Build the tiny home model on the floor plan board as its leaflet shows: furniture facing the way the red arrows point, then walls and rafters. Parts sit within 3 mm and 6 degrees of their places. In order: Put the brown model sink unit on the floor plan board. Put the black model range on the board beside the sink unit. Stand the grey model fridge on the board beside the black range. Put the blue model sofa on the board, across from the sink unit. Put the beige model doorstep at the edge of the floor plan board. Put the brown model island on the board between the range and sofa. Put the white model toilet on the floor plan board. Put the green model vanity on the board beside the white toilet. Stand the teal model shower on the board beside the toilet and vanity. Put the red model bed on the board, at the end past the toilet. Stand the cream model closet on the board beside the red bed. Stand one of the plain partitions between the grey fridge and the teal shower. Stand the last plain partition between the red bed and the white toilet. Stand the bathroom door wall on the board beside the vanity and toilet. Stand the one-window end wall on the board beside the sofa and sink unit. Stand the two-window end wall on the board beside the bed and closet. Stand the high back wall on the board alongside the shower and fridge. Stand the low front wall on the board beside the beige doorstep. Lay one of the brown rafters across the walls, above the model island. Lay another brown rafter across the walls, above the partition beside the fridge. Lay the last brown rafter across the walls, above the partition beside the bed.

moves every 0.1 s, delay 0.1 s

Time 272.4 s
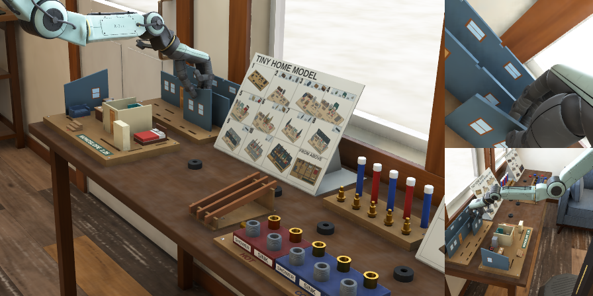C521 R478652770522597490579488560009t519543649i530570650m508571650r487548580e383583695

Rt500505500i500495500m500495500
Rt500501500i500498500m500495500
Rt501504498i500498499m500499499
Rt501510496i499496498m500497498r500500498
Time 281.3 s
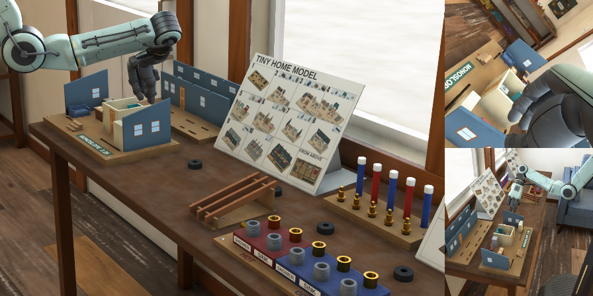C521 R445640718511597521442489580016t519538649i530574650m508574650r487548579e378596662

R509497520499510501500
R511498525499512501500
R507499517500508501500
hold
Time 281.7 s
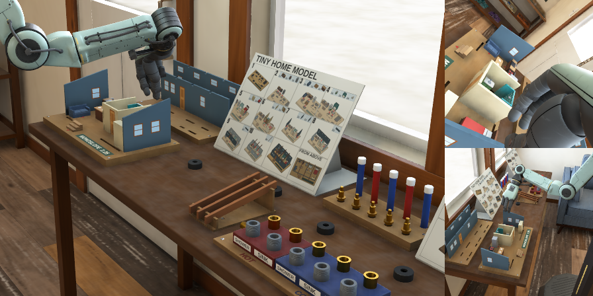C521 R449639726511598518454489588017t519538649i530575650m508575650r487548579e380595665

hold
R499499499
hold
hold
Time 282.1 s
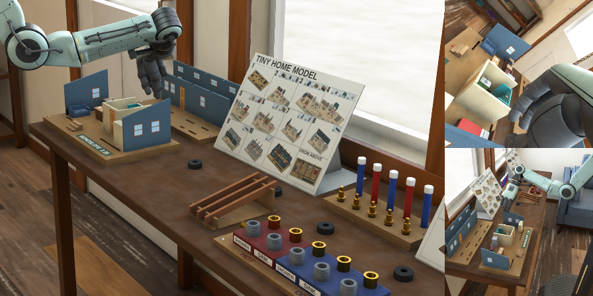C521 R449639726512598519455489589017t519538649i530575650m508575650r487548579e380595665

Re500504500
R500499500e500508500
Re501510501
Re502511501
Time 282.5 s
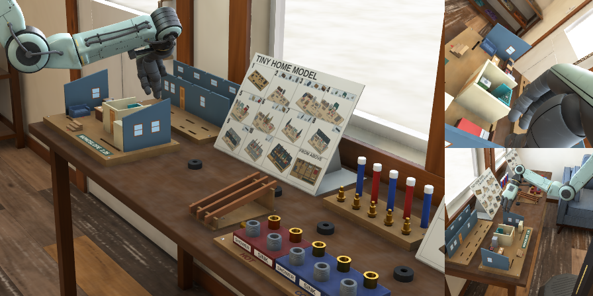C521 R449639727512598519455489589017t519538649i530575650m508575650r487548579e380597665

Re502513501
Re503515501
Re503516501
Re504517501
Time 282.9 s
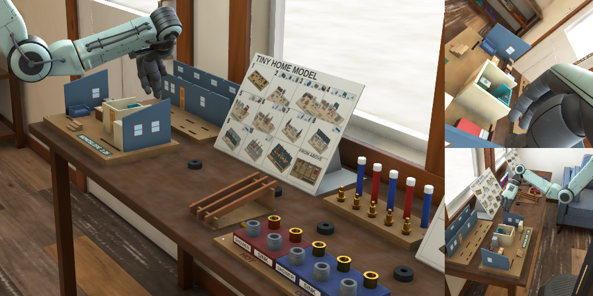C521 R449639727512598519455489588017t519538649i530575650m508575650r487548579e380603665

Re505517502
Re505517502
Re505517502
Re506517502
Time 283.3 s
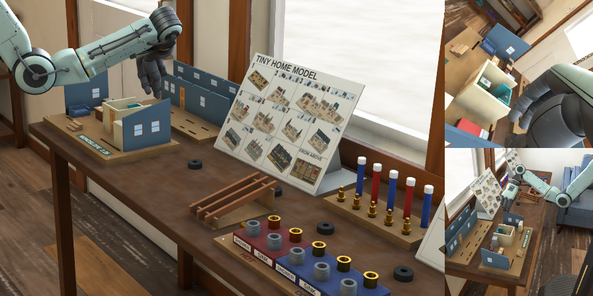C521 R449639726512598519455489589017t519538649i530575650m508575650r487548579e382610666

Re506517502
Re506517502
Re506515502
Re506513502
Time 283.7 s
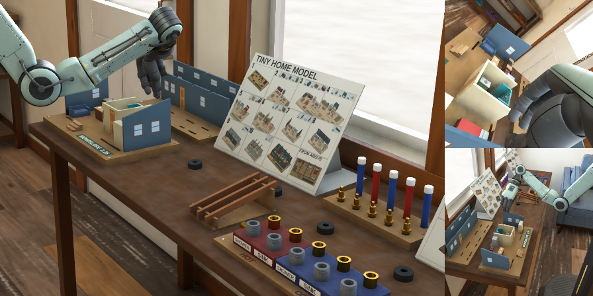C521 R449639727512598519455489588017t519538649i530575650m508575650r487548579e385618667

R500501500e505511502
Re504509501
Re503507501
hold
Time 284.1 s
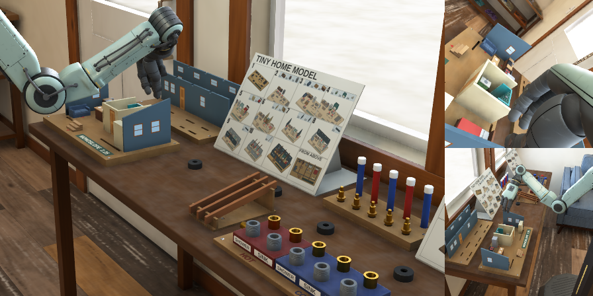C521 R449639727512598519455489589017t519538649i530575650m508575650r487548579e387623667

R500501500e501503501
hold
hold
hold
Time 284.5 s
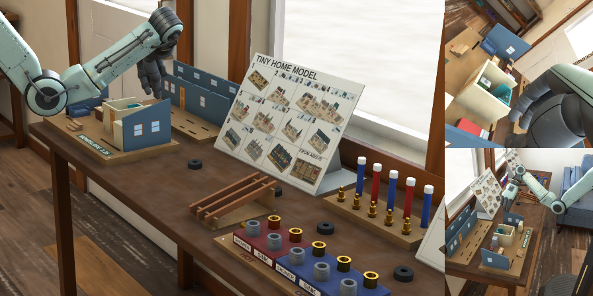C521 R449639727512598519455489588017t519538649i530575650m508575650r487548579e388625668

hold
R506500515499509501500
R513499530499516502500
R516498536499518502500
R516498536500519501500
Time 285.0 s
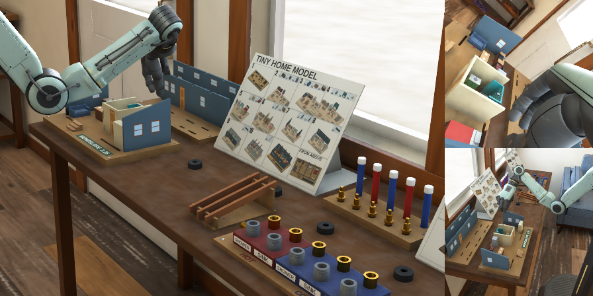C521 R452639733512598516466489593017t519538649i530575650m508575650r487548579e388624670

R515498536500519501500
R515498535501518501500
R516498535501518501500
R516498536501519502500
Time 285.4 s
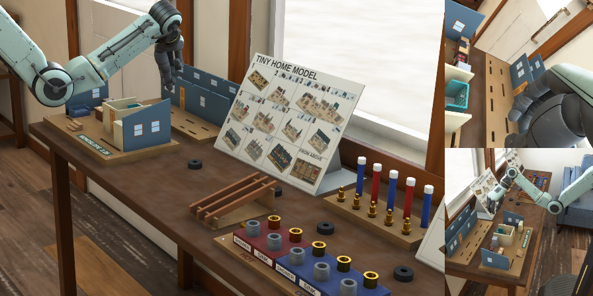C521 R459638749512599512494489599017t519538649i530575650m508575650r487548579e389621677

R516499536501519502500
R516498535501518501500
R515498535501518500500
R515497536501518500500
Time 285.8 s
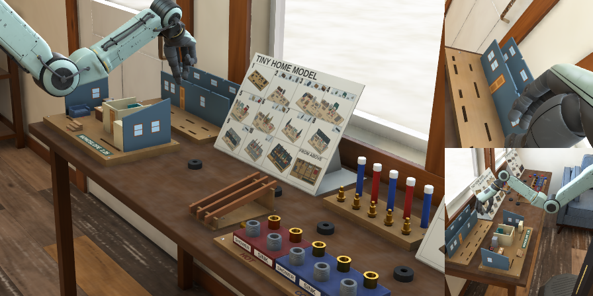C521 R465638762511599509518489598017t519538649i530575650m508575650r487548579e391617686

R516498536502518501500
R516498535502519501500
R515498535502519501500
R515497536502518500500
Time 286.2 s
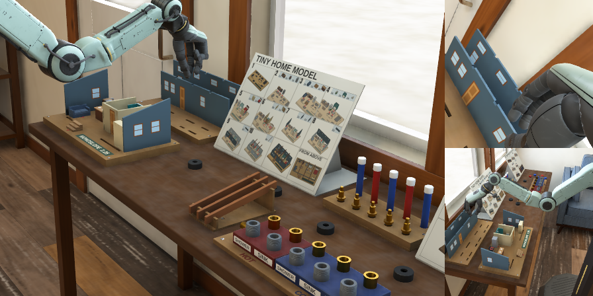C521 R472638778510599507545489589017t519538649i530575650m508575650r487548579e393610696

R515498535502518500500
R515499534502518500500
R514500530502516500500
R512501526502514500500
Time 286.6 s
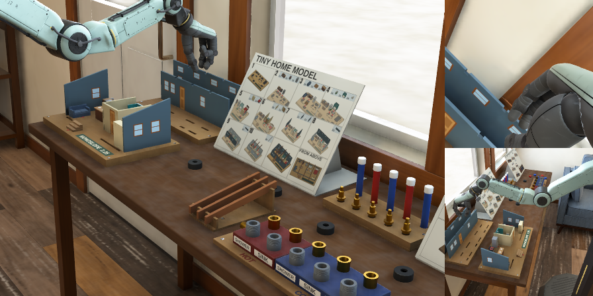C521 R480637795509599506570489571017t519538649i530575650m508575650r487548579e396598708

R509504520502511499500
R506506514502507499500
R503505507501504499500
R501502502
